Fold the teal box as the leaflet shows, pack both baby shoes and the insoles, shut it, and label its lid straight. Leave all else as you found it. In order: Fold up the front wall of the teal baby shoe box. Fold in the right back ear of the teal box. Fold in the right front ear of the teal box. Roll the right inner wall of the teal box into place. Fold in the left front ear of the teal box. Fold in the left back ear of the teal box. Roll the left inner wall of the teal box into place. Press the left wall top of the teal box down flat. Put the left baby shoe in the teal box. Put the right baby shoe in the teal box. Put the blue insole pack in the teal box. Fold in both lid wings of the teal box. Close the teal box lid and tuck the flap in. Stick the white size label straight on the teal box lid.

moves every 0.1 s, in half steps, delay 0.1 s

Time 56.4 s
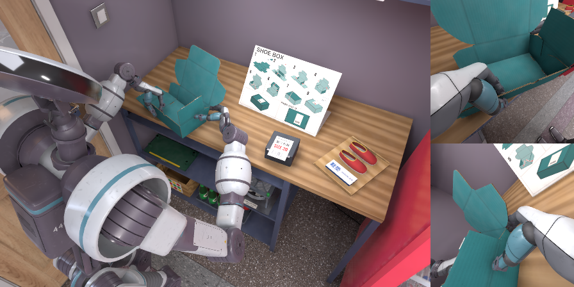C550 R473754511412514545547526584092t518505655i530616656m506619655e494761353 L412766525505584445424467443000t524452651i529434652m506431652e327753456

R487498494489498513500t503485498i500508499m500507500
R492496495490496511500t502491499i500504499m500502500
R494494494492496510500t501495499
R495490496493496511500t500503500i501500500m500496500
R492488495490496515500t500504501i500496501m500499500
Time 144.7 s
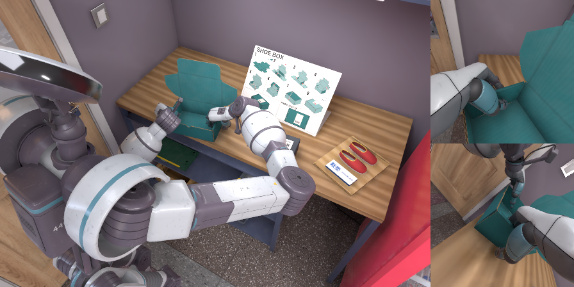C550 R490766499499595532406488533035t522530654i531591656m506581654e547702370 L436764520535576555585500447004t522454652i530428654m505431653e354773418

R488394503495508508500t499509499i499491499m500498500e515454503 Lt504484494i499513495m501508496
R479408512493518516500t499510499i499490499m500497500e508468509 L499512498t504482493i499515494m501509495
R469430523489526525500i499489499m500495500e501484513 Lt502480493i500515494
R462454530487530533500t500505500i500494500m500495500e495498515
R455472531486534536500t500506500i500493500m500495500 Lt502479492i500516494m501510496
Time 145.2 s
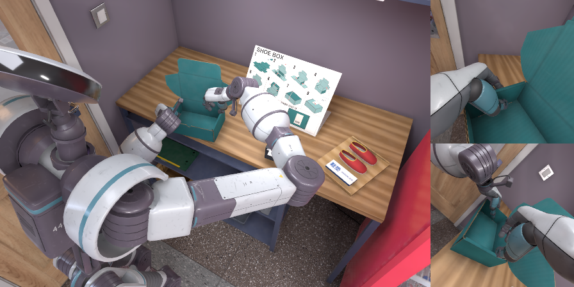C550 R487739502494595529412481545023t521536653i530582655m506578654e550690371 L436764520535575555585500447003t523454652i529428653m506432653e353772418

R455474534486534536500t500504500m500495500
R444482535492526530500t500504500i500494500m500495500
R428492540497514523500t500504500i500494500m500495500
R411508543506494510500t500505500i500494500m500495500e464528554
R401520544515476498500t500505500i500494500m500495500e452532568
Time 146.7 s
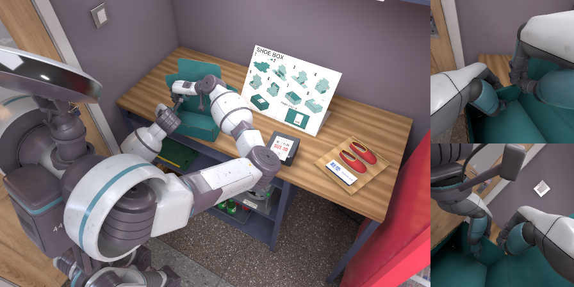C550 R442745524466587535415455528000t521552652i530564655m506561653e525711398 L436764520535576555585500447003t523454652i529429653m506432653e353772418

R501504502
R502508503500502500500 L501514502
R505512504 L501518502
R508516505500504500500t500502500 L501520502
R509518504i500498500 L502524503
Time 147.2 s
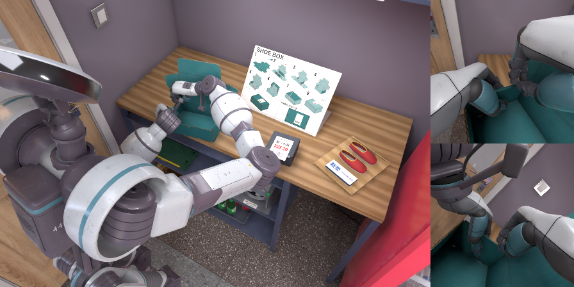C550 R442747525466587535415455529000t521550652i530565654m506563654e525712398 L436764520535575556585500447003t524454652i529429653m506433653e353772418

R511520503 L503526505t501476491i500513495m500506498
R512522500 L503528505
R512526500499500498500m500499500
R514534501t501504499i499493498m500498500
R514538501498500497500t501505499i499491497
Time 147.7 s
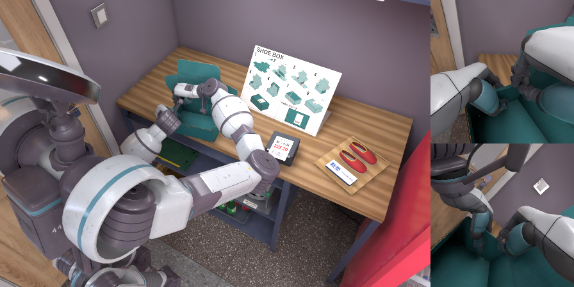C550 R444749524466587536416455530000t521551652i531569656m506563654e525714396 L436765519535575556585500447003t526454652i530429653m506432653e353772417

R514546501t500506498i499489496
R515552503497502495500t500505499i499486496m500498499
R515556503t499500500i500486496m500499499
Rt499499501i500485496m500499500
hold
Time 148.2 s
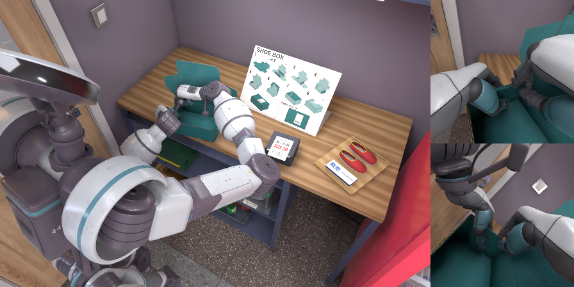C550 R447751523464586537417453530000t522554652i530580659m506563654e525716394 L436765519535575556585500447003t526454652i530429653m506432653e353772417

hold
Rt500503499i499476494m500498499
Rm500499499
Rt500501499i499477494
R502546508t499499500i500478495
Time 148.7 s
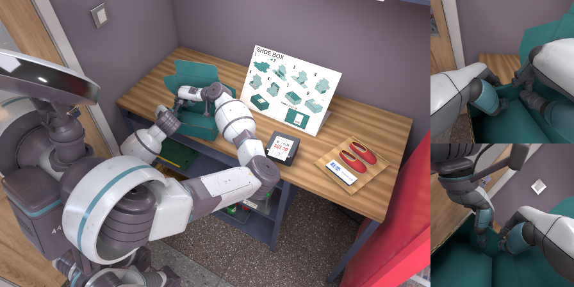C550 R447751523463585537418452530000t522554652i530583659m506563654e525717393 L436765519535575556585500447003t527453652i530428653m506432653e353772417

hold
Rt500502499i500477494
R502554508493502481500i500476494e506478515 L505522509e491500508
R504566507491504473500e511466519 L504528511e482496517
R502576508488506468500t499499501i500476495e512458525 L504532511e478496522
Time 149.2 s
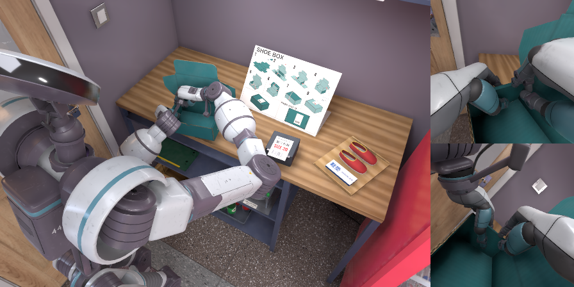C550 R447751523467587537416456531001t522554652i530587659m506563654e526714394 L436765519535575556585500447002t527453652i530428653m506432654e351772419

R501586509486506464500 L505536513e480496521
R502584511486506469500t499501500i500468494 L508538514e486498515
R508574509t500504498i500462493m500498499
Rt500503499i499460494
Rt499499500i499460494m500499500
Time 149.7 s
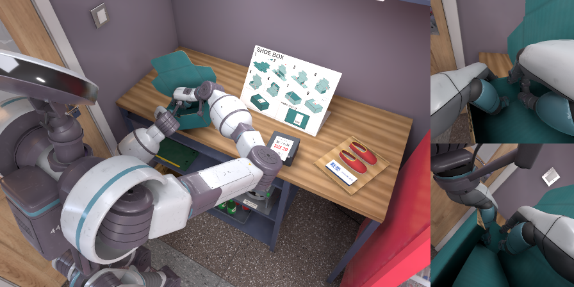C550 R445755523477591534414465536008t522554652i531602659m506563654e527710397 L435767520535575556585499447000t530449651i530424655m506434652e348771422

hold
hold
Rt500503499i499456494m500499499
Rt500503499
hold
Rt499499500i499458494
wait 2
Rt500503500i499456494
Rt500503499
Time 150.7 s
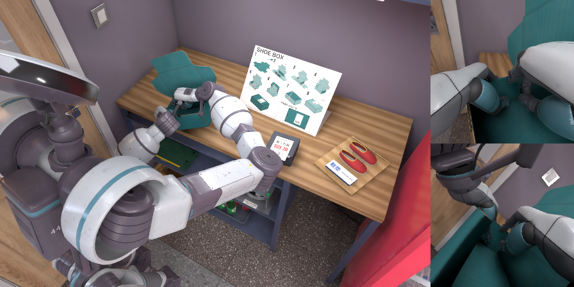C550 R446756523476591534413464535010t521553652i531604659m506562654e527710397 L435767520535575556585499447000t530449651i530423655m506433653e348771422

hold
Rt499499500i498457495
hold
hold
Rt500502499i499456494
R516554507
hold
Rt499499500i499458494
hold
hold
Rt500503500i499456494
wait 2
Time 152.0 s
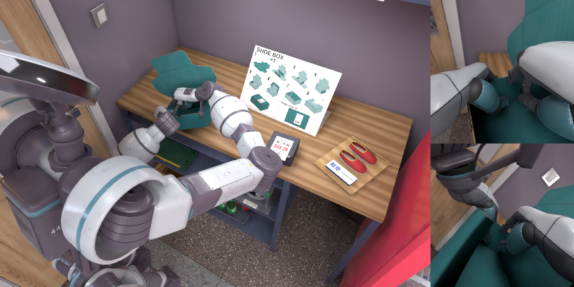C550 R446756523476591534413464535010t521553652i531604659m506562654e527710397 L435767520535575556585499447000t530449651i530423655m506433653e348771422

Rt499499500i499458495
Rm500499500
hold
Rt500502499i499456494
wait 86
R517544506493500483500 L515522510
R517534506494500485500 L514520508
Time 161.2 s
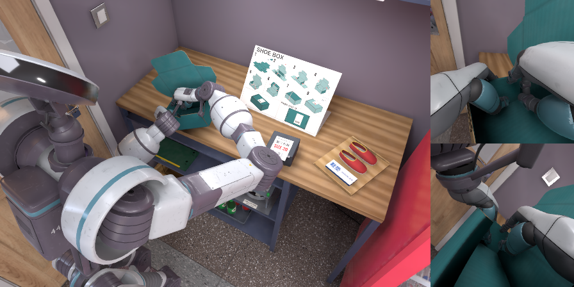C550 R446756523477591534413465535009t522554652i531604659m506562654e527710397 L435767520535575556585499447000t530449651i530423655m506433653e348771422

R519524505495500487500 L514518508
R518516503494500490500 L510516506
R517510502 L510514506
R514508504495500491500 L508512505
R508498505t500502499 L503512505i499514495m500507497
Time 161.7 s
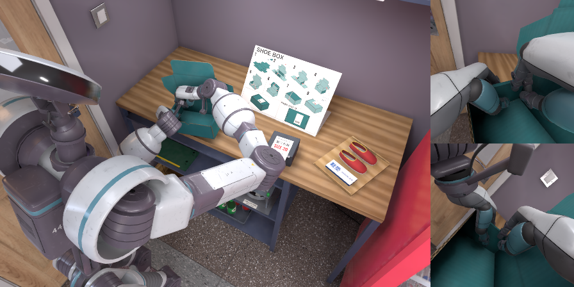C550 R449754522477592532413466535000t522554652i530568656m506562654e529709396 L437767519535575556585500447002t528452652i530428654m506432653e350771422

R501472506501500497500t500501500i500495498m500500499 L502510503t498477491i499512496
R498472501500500500500t499500500i500496499m500501500
R499480498499500503500e504490500 L500510500
R502478499500498504500e506490499
R502482499
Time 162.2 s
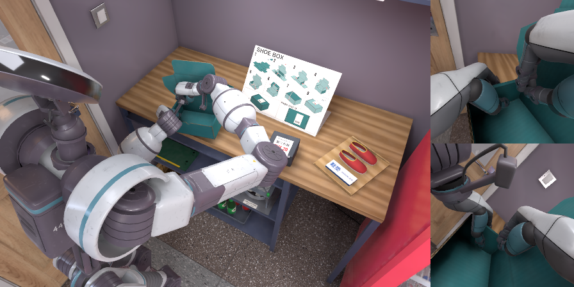C550 R449747523478592533413466535000t521551652i531566656m506563654e530705397 L437766520535576555585500447002t528452652i530427654m505432654e350771423

R500490500
R500500500501500502500
hold
Lt499477490i500513495
hold
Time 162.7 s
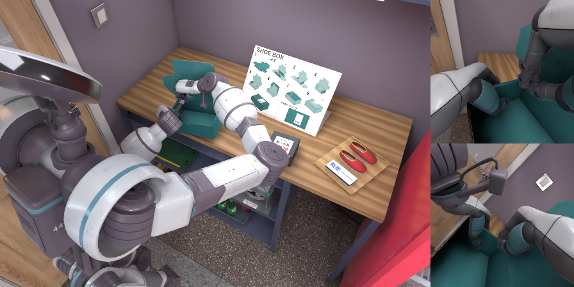C550 R449745523476591534413464534000t521551652i530565655m506563654e531704397 L437766520535575555585500447002t528452652i530427654m505432654e350771423

hold
hold
R497508499
hold
R498508501
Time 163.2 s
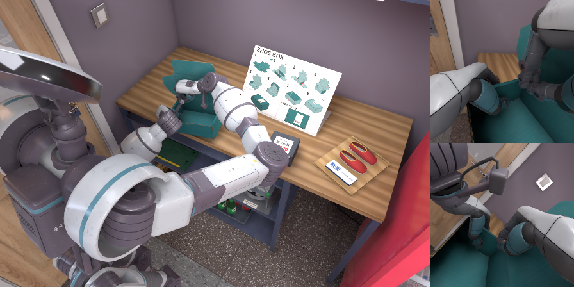C550 R449745523476591534413464534000t521551652i530565655m506563654e531704397 L437767520535576555585500447002t528452652i530427654m505432654e350771423

hold
hold
R500504500
R511492496497504502500i499497499
R536462486491512505500t500498500i499501499m500503500
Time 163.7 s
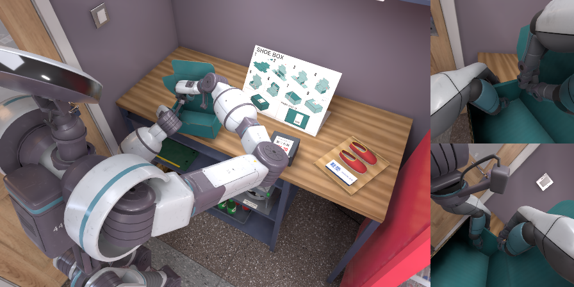C550 R449745523476591533413464534000t521551652i530565655m506563654e531705397 L437767520535576555585500447002t528452652i530427654m505432654e350771423

R564442474487524510500t500497500i500504500m500504500
R586448465482536513500t500493500i500507500m500508500e565456434 L502508499499500503500
R600470457478544518500t500497501i500502500m500504501e566458419 L503508498500500507500
R606478456476548519500t500495501i500504500m500505501e565458413 L504506500501500509500t500477489m501508496
R606482452478548518500i500501499m500503500e559462407 L503506501500500507500
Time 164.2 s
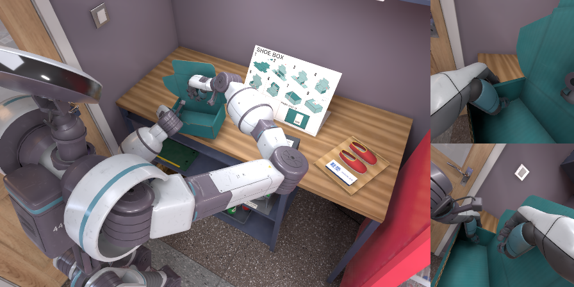C550 R468734514475593528430463561004t520546653i530570655m505570655e543696384 L437767520533576556585502447002t528452652i530427654m505432654e350771423

R606486447483546515500t501495500i500505500m500506500e556462402 L502506499500500507500
R605486443488544512500t501499500i500501500m500501500 L502504499
R606492440491544508500t501497500i500504500m500503500 L502504499499500503500
R606494440492544507500i500502500 L509504499
R606492440492544507500t500495500i500505500m500505500e529470399 L530504496498502501500
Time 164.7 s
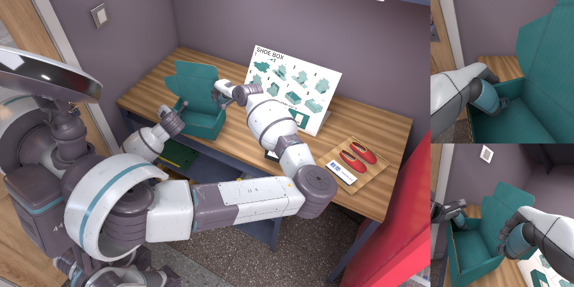C550 R494731500475593527464466587012t521542653i530574655m505574655e555687359 L438767520530577556584506447002t529452651i530427654m506432653e351771424

R603492439491544508500t500499500i500501500m500501500e522474403 L550504491498506501500
R606490440491544508500t500496500i500504500m500504500e518478408 L563504489500508500500
R606494440491542508500t500499500i500501500m500501500e511488412 L562504491500508500500
R606494440490542506500t500495500i500505500m500505500e508488414 L561504490499506498500
R605490443491544505500t500499500i500501500m500501500e503486419 L562504491499506498500
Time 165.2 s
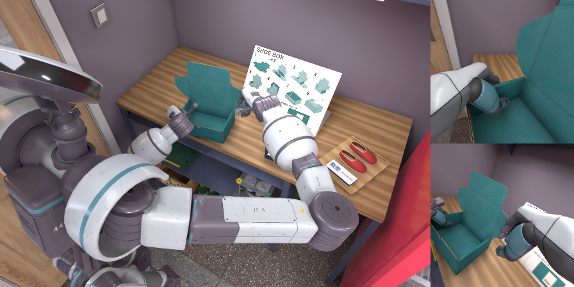C550 R523728482480594529505472596021t521537653i530579655m505579655e560681331 L452767517532577555581507442002t529451651i530427654m506432653e361771426

R604494441492544507500t500496500i500504500m500504500e500486426 L561504490499508498500
R604494441492544507500t500499500i500501500m500501500e499486431 L559504491498508501500
R606492440491544508500t500495500i500504500m500504500e497482437 L561504490497508499500
R605492443490542506500t500498500i500501500m500501500e497482444 L562504491499508498500
R608494448490540503500t500495500i500504500m500504500e498482453 L562504491499508498500
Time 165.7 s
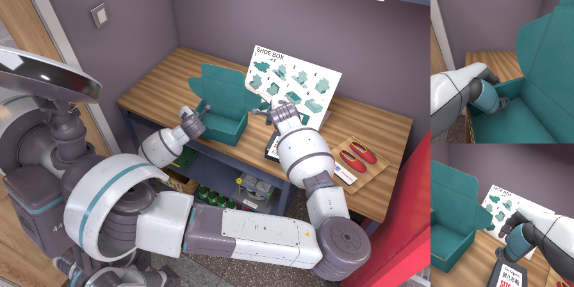C550 R547726468484594529540479589030t521533653i530583655m505583655e560678316 L465767514535577553578507438002t529451651i530427654m506432653e369770427

R610500458489534502500t500494500i500507500m500506500e499486470 L560504492500506500500
R615506474490526499500t501491500i500510500m500510500e500490488 L559504491499506498500
R619512486489520497500t501489500i500511500m500511500e502492503 L562502491499508498500t501477490i499512496
R620516492488516495500t500491500i500509500m500509500e504496514 L562504491497508499500
R621516493489516493500t500501500i500498500m500499500e503498521 L553502492497506499500
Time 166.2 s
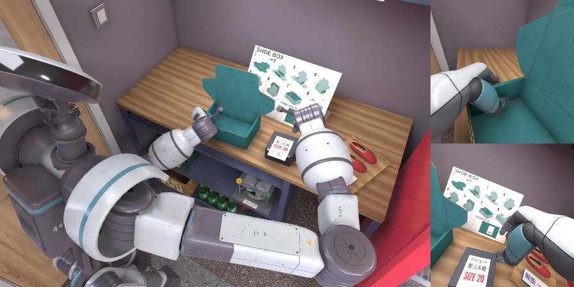C550 R576727459490597524561487578052t522522653i530595655m505594655e560674309 L481767512538577551574507434002t529451651i530426654m506432653e379768428

R621514493489514493500t500501500i500499500m500499500e504498526 L530502496
R620514492489514493500t500498500i500501500m500501500e504498530
R619516493490516494500e504502535 L500504500500502500500
R617514494490516494500t500498500i500501500m500501500e504502539
R619516493489516493500t500499500i500501500m500501500e503502545
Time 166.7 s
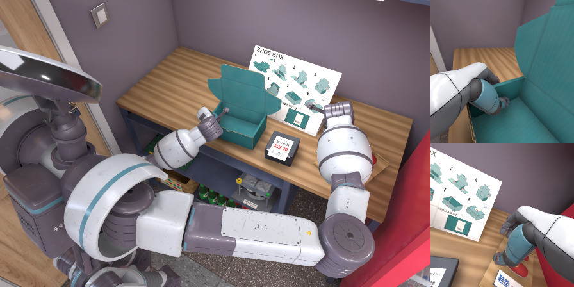C550 R607730456497599516570491571057t521519653i530597655m505597655e561674316 L486767511539577550573507432002t529451651i529426654m506432653e384767428

R621516493489514493500e503502552
R621514493489514493500e501502557
R619520493490514494500e500504563
R611534495490514494500e497510569
R591554497491512493500e494518564
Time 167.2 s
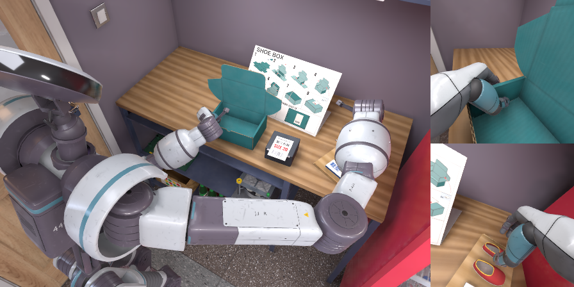C550 R637735453501600506578495563058t521519653i530597655m505597655e562674330 L486767511539577550573507432002t529451651i529426654m506432653e384767428

R553588499e491532547
R519594501e491536524 Lt500485495i500507498m500505498
R503562501500502496500 Lt500497499i500501500m500501500
R499522503 Lt500501500i500499500m500499500
L498502501
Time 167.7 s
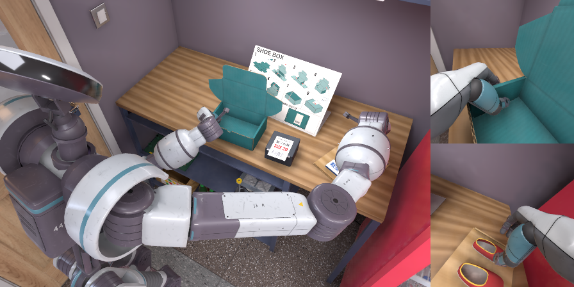C550 R647751452504600503581495559058t521519653i530597655m505597655e560680340 L486767511539577550573507432003t530453652i529426654m506432654e384767428

Lt500500499i500499500m500499500
Lt499500500i500499500m500499500
Lt499503500i500496500m500495500
Lt496510501i500492500m500488500
Lt493516501i500489500m500486500
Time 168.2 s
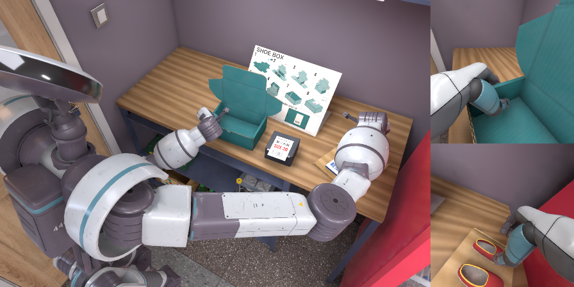C550 R647751452504600503581495559058t521519653i530597655m505597655e560681340 L486767511539578549573507432010t529455652i529423654m506428653e384767428

Lt494516501i500487500m500486501
Lt496514501i500488500m500487501
Lt498509501
hold
Li501500500m500498500
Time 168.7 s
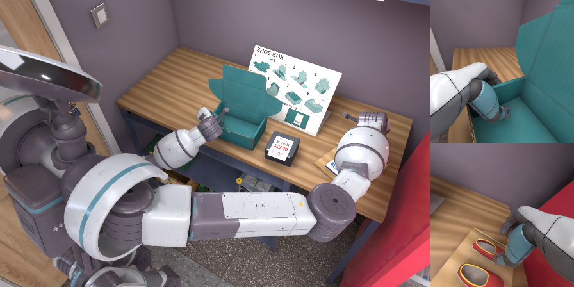C550 R646751452504600503581495559058t521519653i530597655m505597655e560681340 L486767511539578549573507432048t522476653i529406654m506408654e384767428

Lt499501500
Li500501500
L500482500496500498500
L501438502491504493500e516492516
L499394503485508495500e533482532
L492376502480512505500e546472547
